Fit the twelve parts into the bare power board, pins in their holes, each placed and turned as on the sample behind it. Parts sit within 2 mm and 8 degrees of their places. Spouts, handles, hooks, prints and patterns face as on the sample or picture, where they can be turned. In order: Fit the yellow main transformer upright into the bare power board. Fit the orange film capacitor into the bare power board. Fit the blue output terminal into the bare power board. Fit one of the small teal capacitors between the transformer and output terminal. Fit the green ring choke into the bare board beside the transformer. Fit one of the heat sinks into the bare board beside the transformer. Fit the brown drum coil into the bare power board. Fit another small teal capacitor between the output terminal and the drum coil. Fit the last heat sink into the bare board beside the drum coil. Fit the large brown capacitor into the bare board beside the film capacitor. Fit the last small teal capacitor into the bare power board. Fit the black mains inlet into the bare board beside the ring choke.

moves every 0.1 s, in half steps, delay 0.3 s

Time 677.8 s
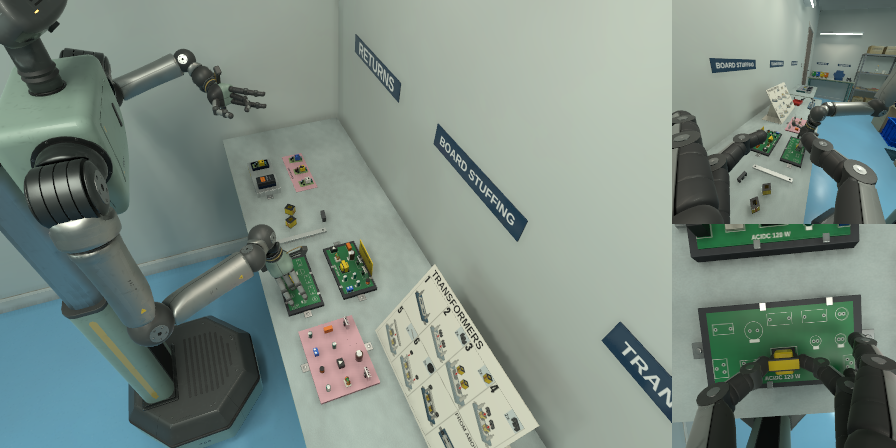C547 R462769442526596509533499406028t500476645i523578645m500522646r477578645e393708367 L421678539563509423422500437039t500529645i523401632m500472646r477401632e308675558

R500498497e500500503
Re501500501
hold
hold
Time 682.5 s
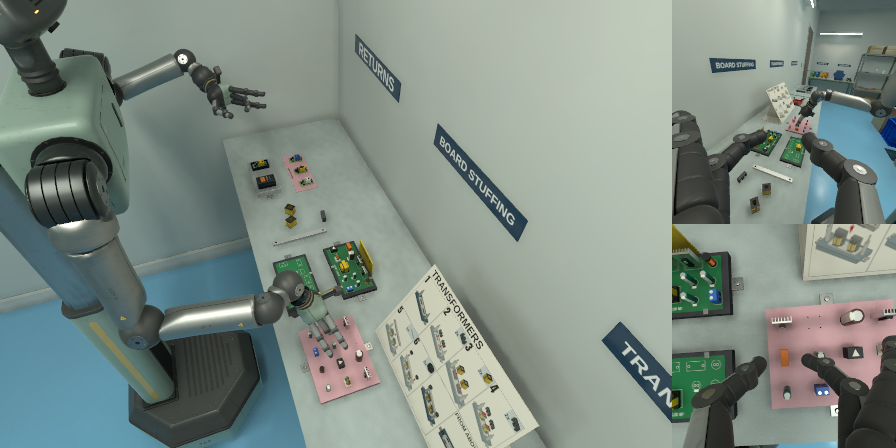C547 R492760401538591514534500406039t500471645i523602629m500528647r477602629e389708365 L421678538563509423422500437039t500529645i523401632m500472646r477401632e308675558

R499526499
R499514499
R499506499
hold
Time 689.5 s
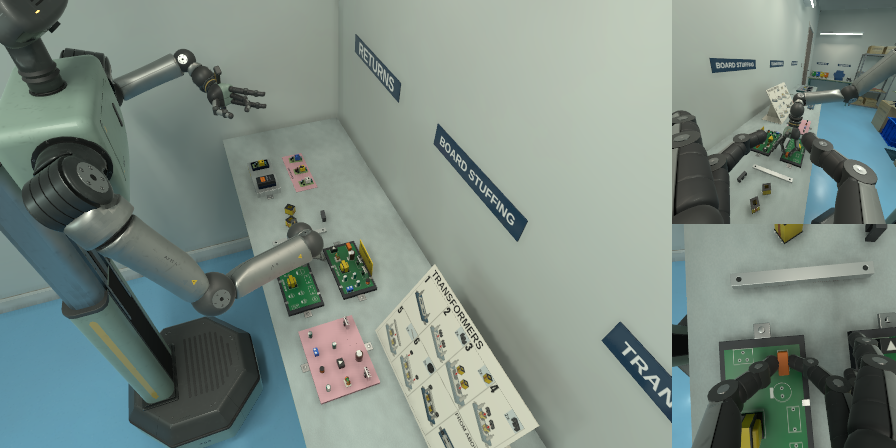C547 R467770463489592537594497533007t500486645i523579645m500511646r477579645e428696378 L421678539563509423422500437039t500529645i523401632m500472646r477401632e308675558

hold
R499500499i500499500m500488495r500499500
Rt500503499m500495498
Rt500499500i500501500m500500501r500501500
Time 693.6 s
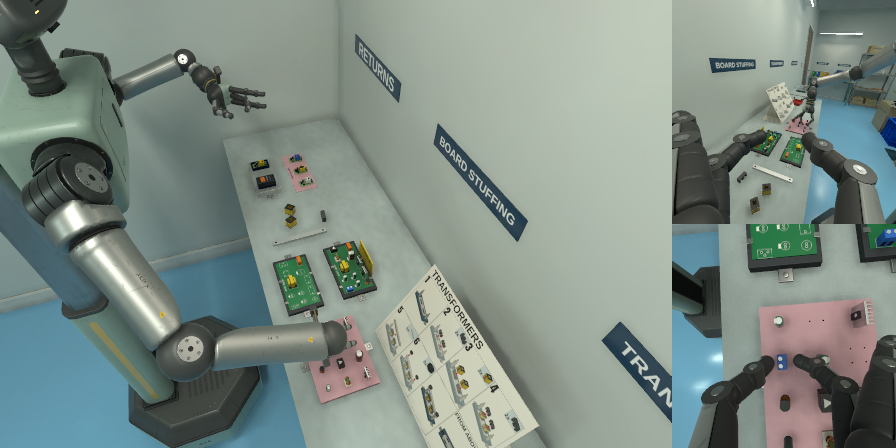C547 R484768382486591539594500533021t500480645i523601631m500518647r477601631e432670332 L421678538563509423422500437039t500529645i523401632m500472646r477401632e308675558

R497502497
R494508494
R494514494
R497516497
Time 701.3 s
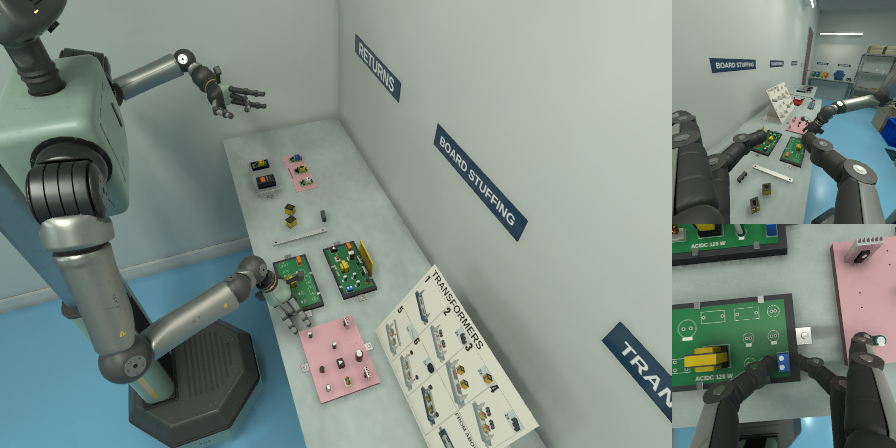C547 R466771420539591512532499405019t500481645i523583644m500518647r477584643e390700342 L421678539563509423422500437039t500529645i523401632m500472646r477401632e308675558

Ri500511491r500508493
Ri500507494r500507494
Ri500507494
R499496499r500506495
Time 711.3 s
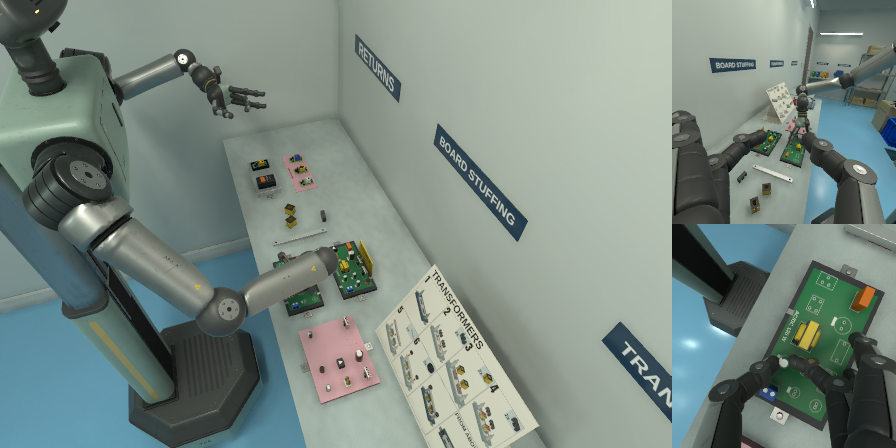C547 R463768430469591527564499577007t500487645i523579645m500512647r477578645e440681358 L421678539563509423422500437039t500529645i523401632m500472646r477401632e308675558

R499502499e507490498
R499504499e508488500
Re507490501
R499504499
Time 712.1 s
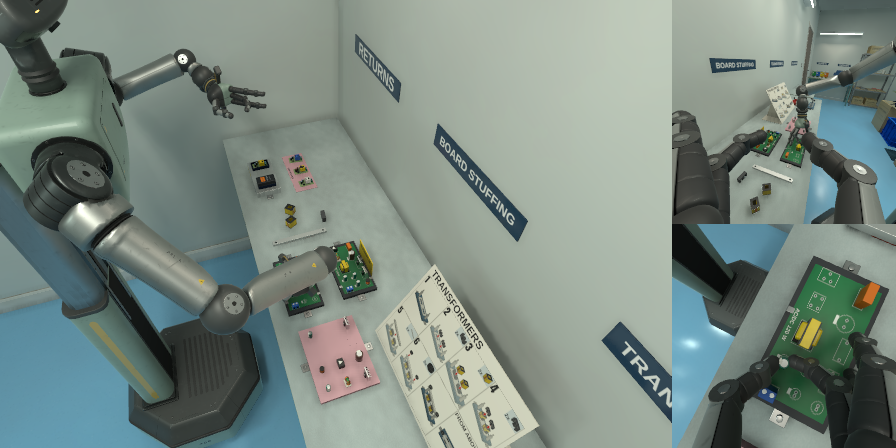C547 R464770430469591527564499577007t500487645i523579645m500512647r477578645e442678358 L421678538563509423422500437039t500529645i523401632m500472646r477401632e308675558

hold
Rt500507497i500499500m500487494
Rt500503499m500494498
Rt500499500i500501500m500501500
Ri500501500
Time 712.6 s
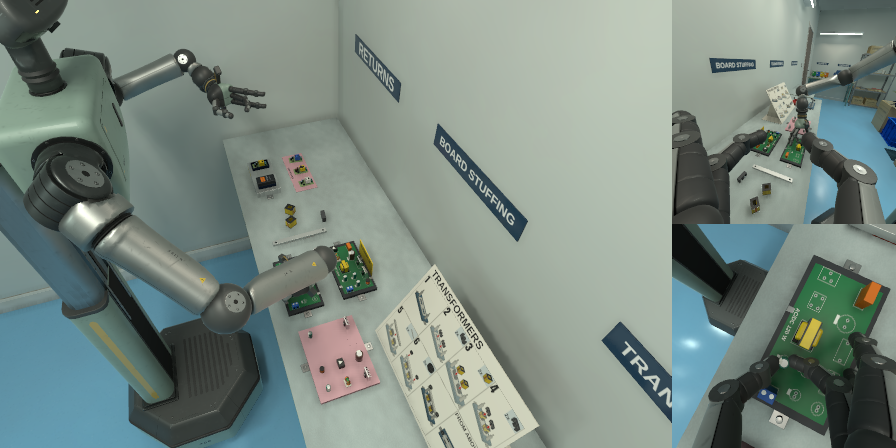C547 R464770430469591527564499577007t500487645i523578645m500512647r477578645e443677357 L421678538563509423422500437039t500529645i523401632m500472646r477401632e308675558

Rt500499500m500501500
Rt500499500
Rt500498500m500502500
Rt500496500m500504500
hold
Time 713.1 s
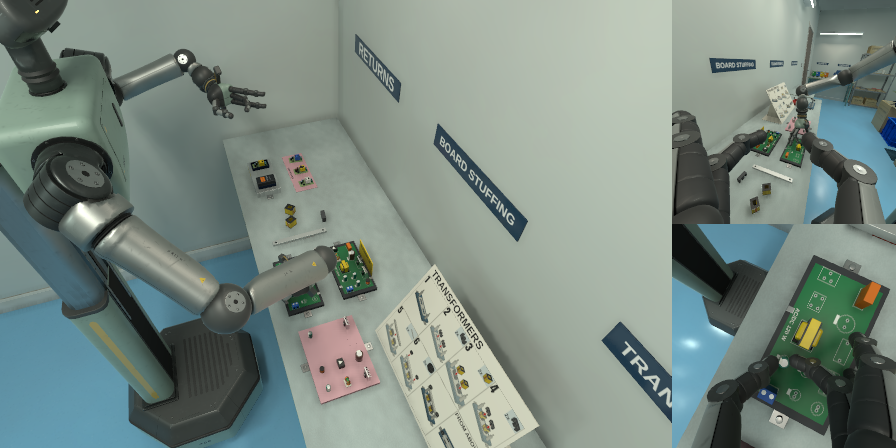C547 R464770430469591527564499577011t500485645i523579645m500514647r477578645e443677357 L421678538563509423422500437039t500529645i523401632m500472646r477401632e308675558

Ri500511494r500511494
Ri500517489r500517491
Ri500517489
Ri500512491r500512492
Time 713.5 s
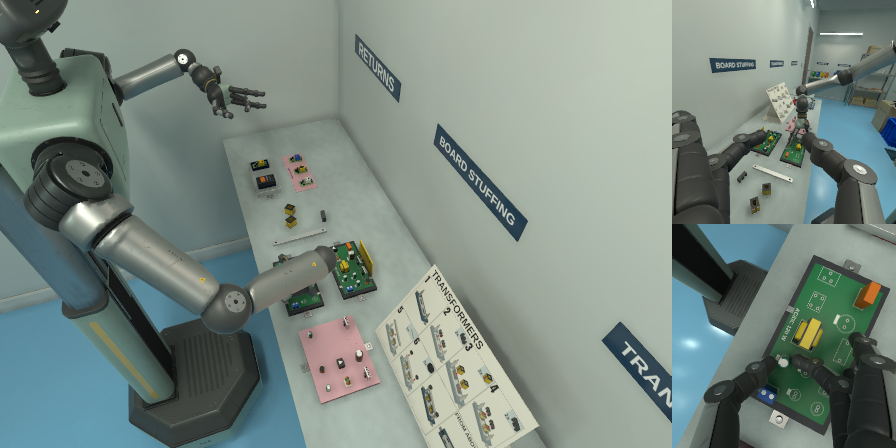C547 R464770430469591527564499577018t500482645i523581644m500517647r477580644e443677357 L421678539563509423422500437039t500529645i523401632m500472646r477401632e308675558

Ri500509493r500509493
Rr500508494
hold
R497494497
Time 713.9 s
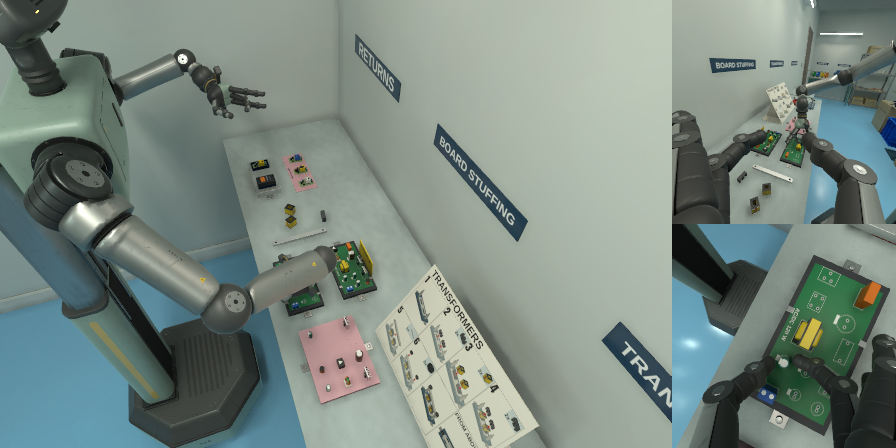C547 R464770430469591527564499577019t500481645i523599632m500518647r477597634e443677357 L421678539563509423422500437039t500529645i523401632m500472646r477401632e308675558

R498484496i500501499r500501499
R508468483501504499500r500502498e509478479
R520450467501508499500e513462463
R535452440500512500500e507460455
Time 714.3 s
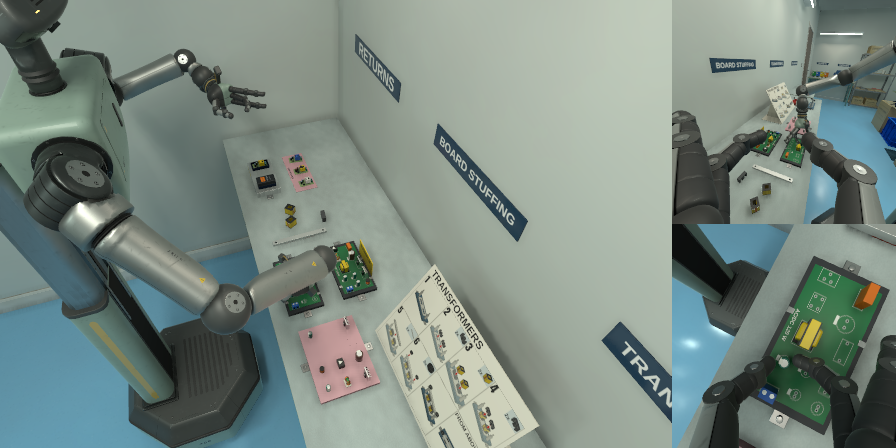C547 R463769430469591527564499577019t500481645i523602630m500518647r477601631e443677357 L421678539563509423422500437039t500529645i523401632m500472646r477401632e308675558

R549468414501518501500r500503497
R557484402501522501500
R562492397500522500500e502462460
R564498395499522501500e505462472
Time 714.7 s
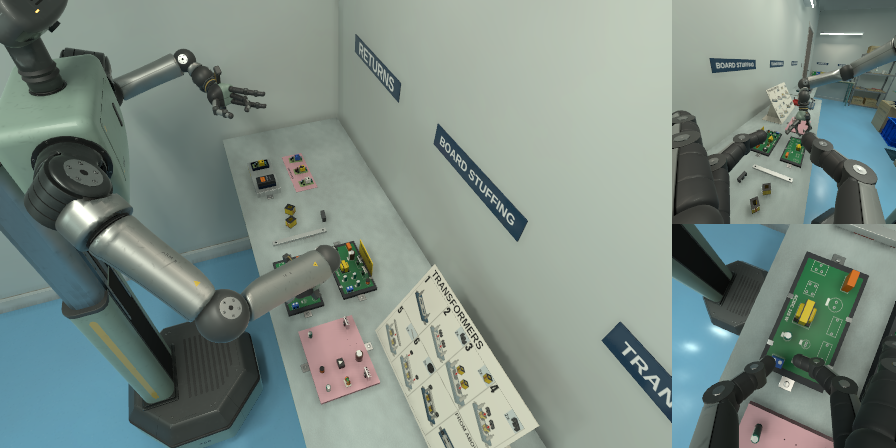C547 R471760418472591530571499571019t500481645i523602629m500518647r477601631e444669346 L421678539563509423422500437039t500529645i523401632m500472646r477401632e308675558

R564498395500524500500
R560500399500524500500
R561498395500524500500
R560500399500522500500
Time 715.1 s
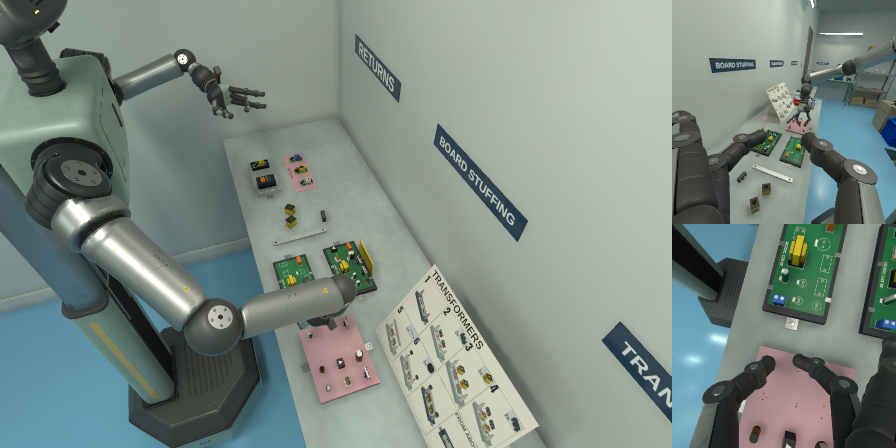C547 R485759396477591534582499557019t500481645i523602629m500518647r477601631e444662339 L421678538563509423422500437039t500529645i523401632m500472646r477401632e308675558

R557508402497520500500
R545512424499518501500e535490553
R528514450500512500500e533494556
R520516464499508499500e530502564
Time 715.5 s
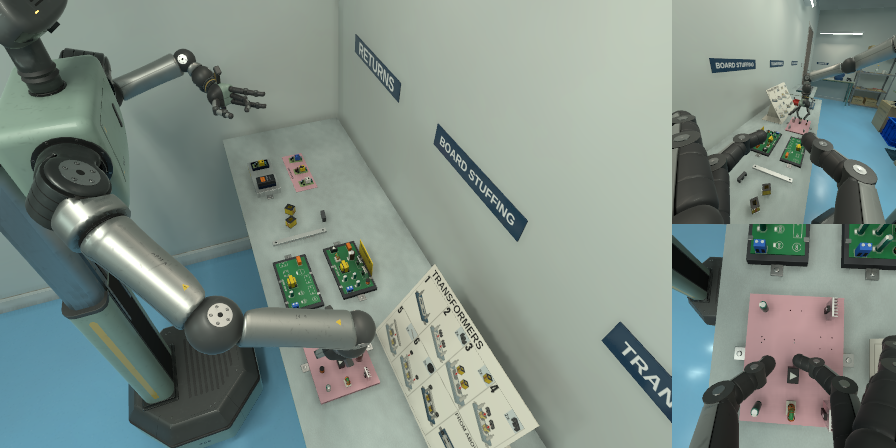C547 R497760376482591537590500544019t500481645i523602629m500518647r477601631e445660339 L421677538563509423422500437039t500529645i523401632m500472646r477401632e308675558

R513518469499508499500e526512571
R515512473499506499500e517512560
R511508483e508508532
R504506490
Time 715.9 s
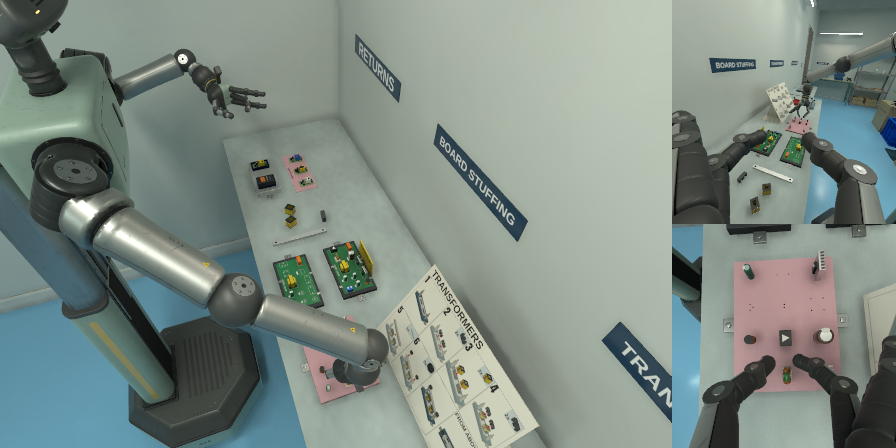C547 R504764364485591539594500535019t500481645i523602629m500518647r477601631e453660355 L421678538563509423422500437039t500529645i523401632m500472646r477401632e308675558

hold
hold
hold
hold
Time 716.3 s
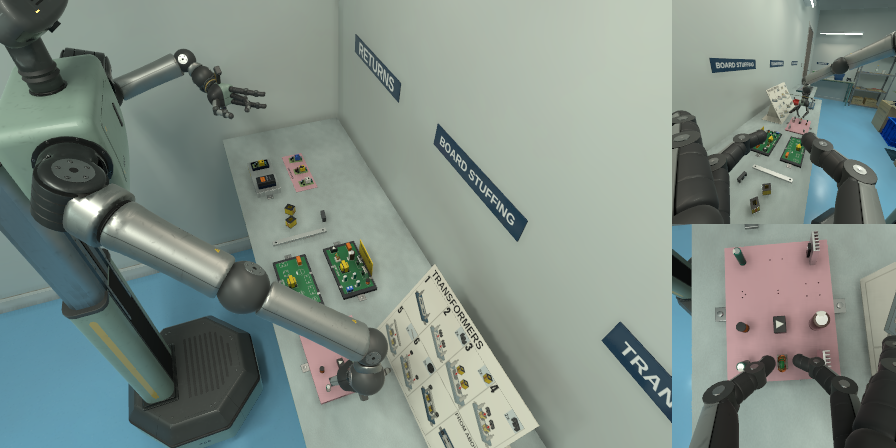C547 R507765361486591539594500534019t500481645i523602629m500518647r477601631e454661359 L421678538563509423422500437039t500529645i523401632m500472646r477401632e308675558

hold
R494498500
R493496502
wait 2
R497500497
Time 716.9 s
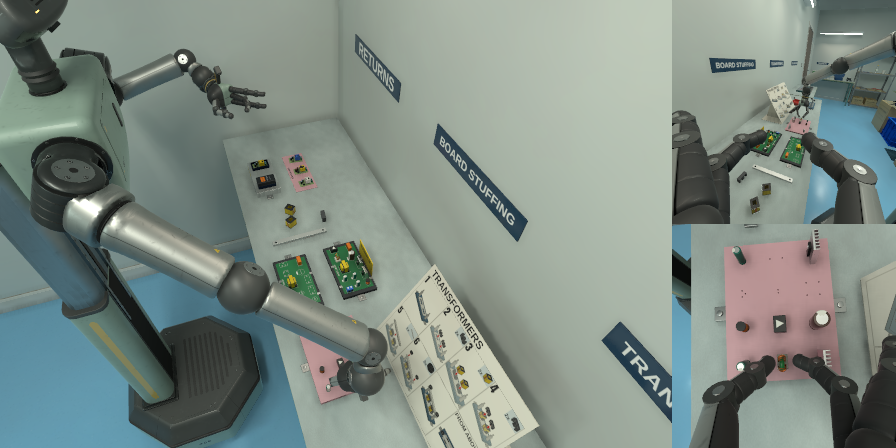C547 R507766362486591539594500534019t500481645i523602629m500518647r477601631e454661359 L421678538563509423422500437039t500529645i523401632m500472646r477401632e308675558

R497502494
R497504494500502500500
R497504494
R497512494
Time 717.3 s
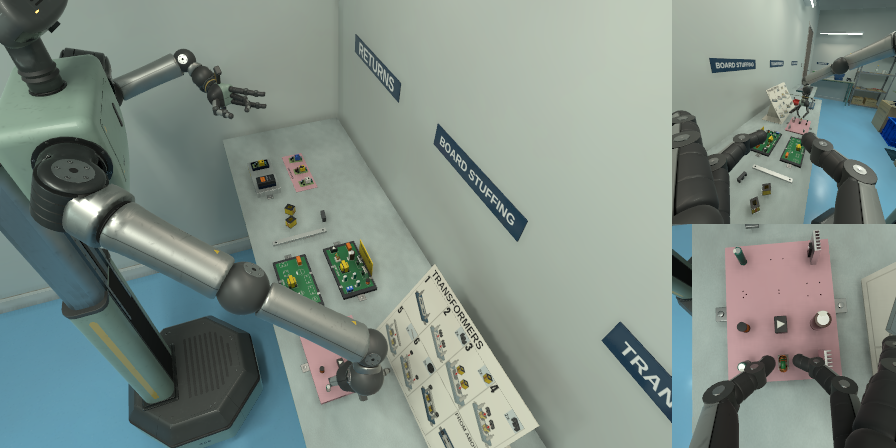C547 R506766361486591539594500534019t500481645i523602629m500518647r477601631e454661359 L421678538563509423422500437039t500529645i523401632m500472646r477401632e308675558

R497518497
R496516502
R496510502
hold
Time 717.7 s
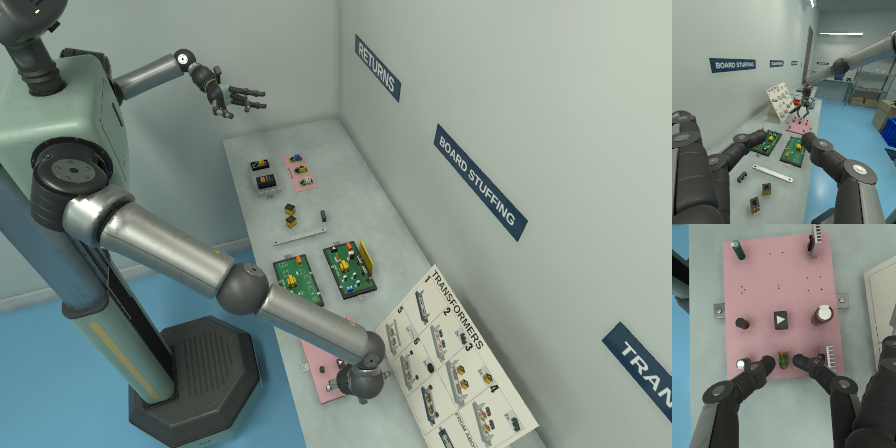C547 R507768360486591539594500533019t500481645i523602629m500518647r477601631e453662359 L421678538563509423422500437039t500529645i523401632m500472646r477401632e308675558

R496500499
hold
hold
R497498500t500502500m500497500r500502498
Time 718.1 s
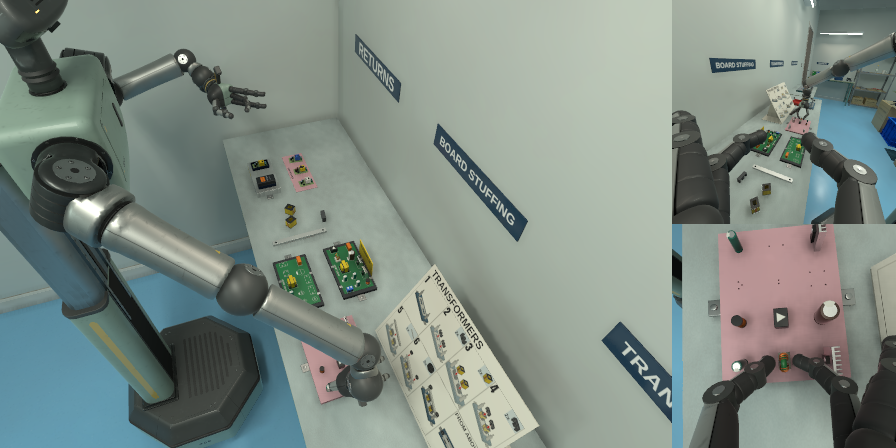C547 R506771360486591539594500533019t500481645i523602629m500518647r477601631e453664360 L421678538563509423422500437039t500529645i523401632m500472646r477401632e308675558

Rt500505500m500494500
Rt500505500m500494500
Rt500505500m500494500
Rt500505500m500493500
Rt500502499m500496498
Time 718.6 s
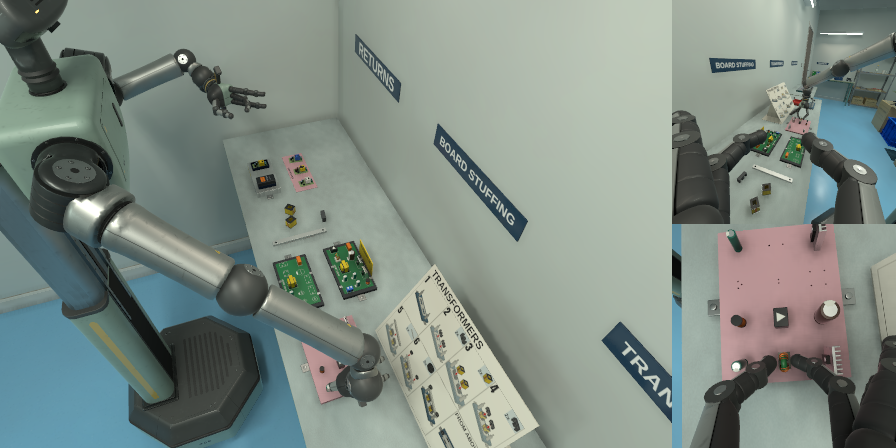C547 R506771360486591539594500533013t500483645i523602629m500514647r477600631e453664360 L421678538563509423422500437039t500529645i523401632m500472646r477401632e308675558

Rt500504498i500498502m500492496r500501499
Rt500507496i500494505m500488493r500498502
Rt500509496m500486494r500495504
Ri500494505r500493505
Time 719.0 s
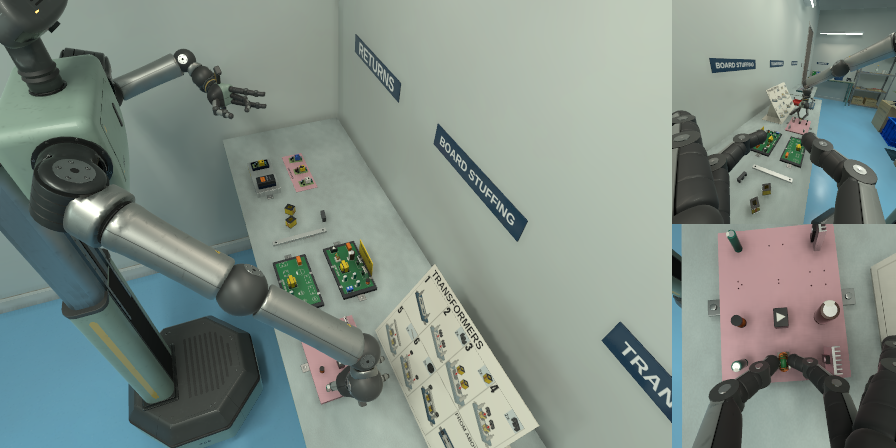C547 R506771360486591539594500533008t500486645i523602629m500511647r477600632e453664360 L421678538563509423422500437039t500529645i523401632m500472646r477401632e308675558

Ri500494505r500493505
Ri500493505r500493505
Ri500493505r500493504
Ri500494504r500494504
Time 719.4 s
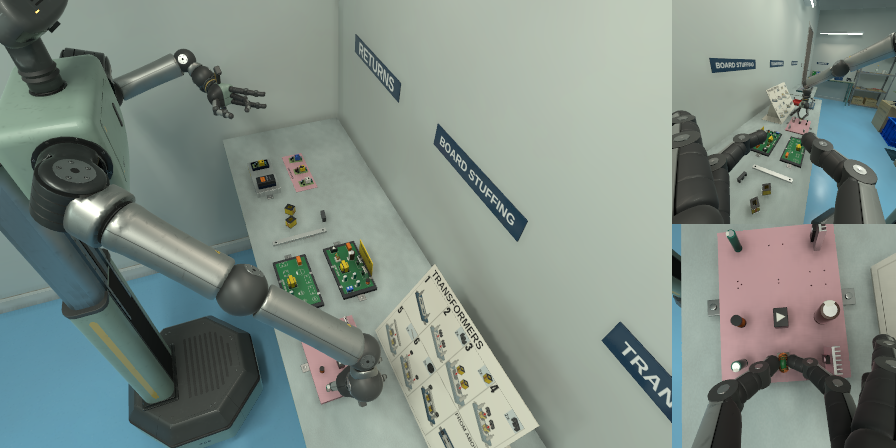C547 R506771360486591539594500533006t500486645i523596634m500510647r477593637e453664360 L421678538563509423422500437039t500529645i523401632m500472646r477401632e308675558

Ri500494504e501494493
Rr500496502e502488483
Rr500498501e501486479
R497494500
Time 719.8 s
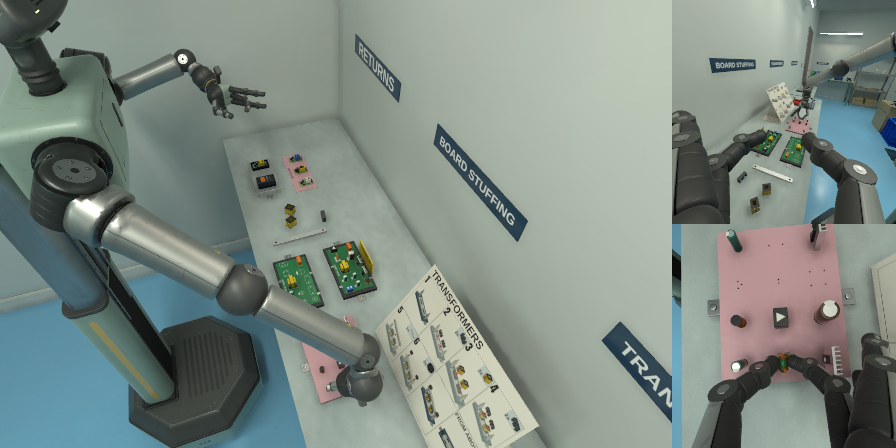C547 R506771360486591539594500533006t500486645i523588641m500510647r477586642e453664359 L421678538563509423422500437039t500529645i523401632m500472646r477401632e308675558

R497484500r500498501
R492470509e500466459
R484450523
R473440546
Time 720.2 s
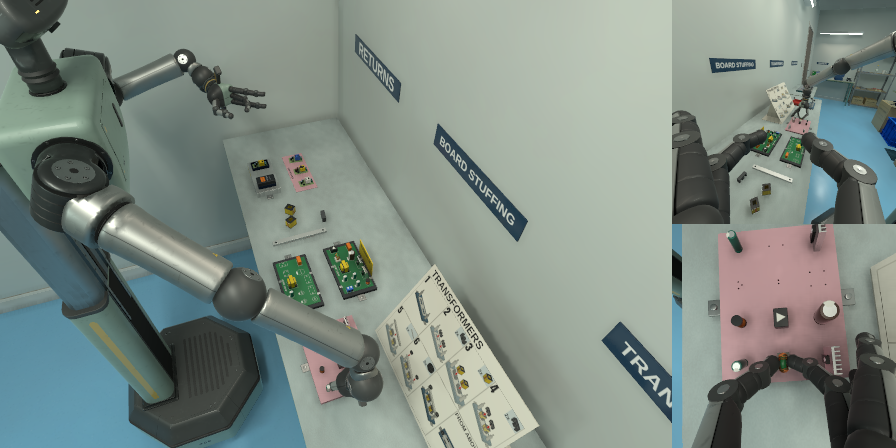C547 R506770360486591539594500533006t500486645i523585642m500510647r477583643e453660355 L421678538563509423422500437039t500529645i523401632m500472646r477401632e308675558

R461440570e463472420
R450454588
R446474598
R443492606
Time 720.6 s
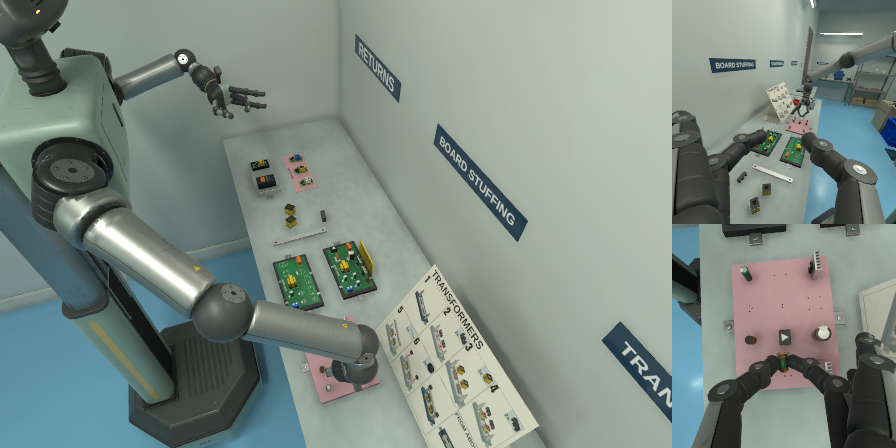C547 R501759370487591538594500533006t500486645i523585643m500510647r477582644e447651336 L421677538563509423422500437039t500529645i523401632m500472646r477401632e308675558

R443498606
R445498602501500499500
R442498602
R442498599e509516520
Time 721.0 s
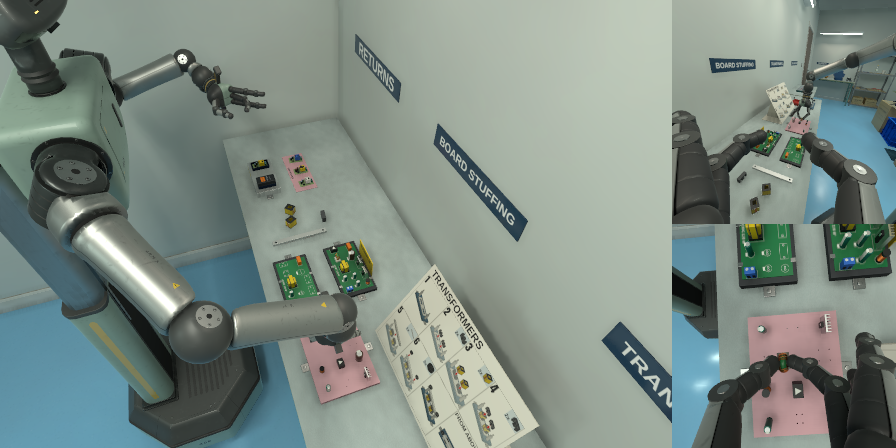C547 R491756389487591538594500533006t500486645i523585643m500510647r477582644e443651331 L421678538563509423422500437039t500529645i523401632m500472646r477401632e308675558

R440500601e513514527
R445498602e514524535
R443500600e514530541
R445500599e515528545
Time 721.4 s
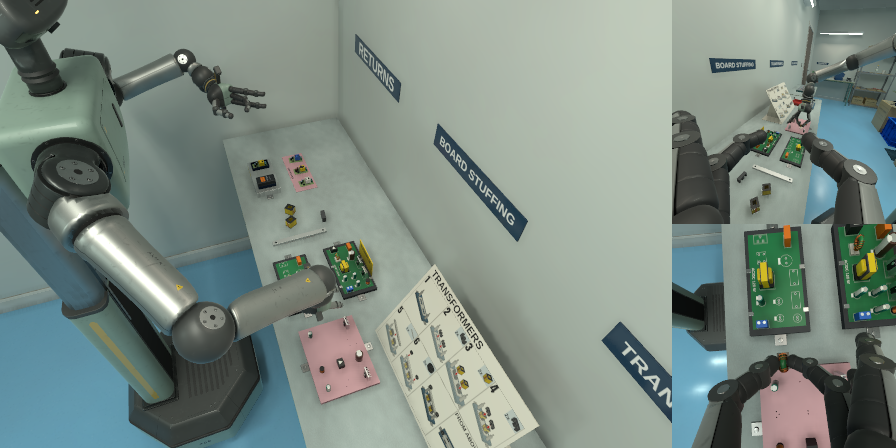C547 R477756414488591539594499533006t500486645i523585643m500510647r477582644e444655334 L421677538563509423422500437039t500529645i523401632m500472646r477401632e308675558

R442500599503498500500e517530552
R446508595
R453522585
R462536566
